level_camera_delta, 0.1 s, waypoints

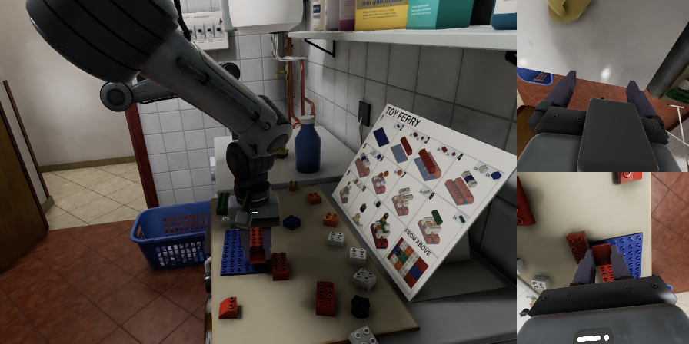R -32 417 545, -1 100 1, -100 -1 -2, 30. L -110 337 1135, 0 100 0, 17 0 -98, 94. Base. Camera 474, -3 40 91, 100 7 0

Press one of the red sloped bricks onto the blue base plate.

R499506500500499500470 L500500500 B500500500
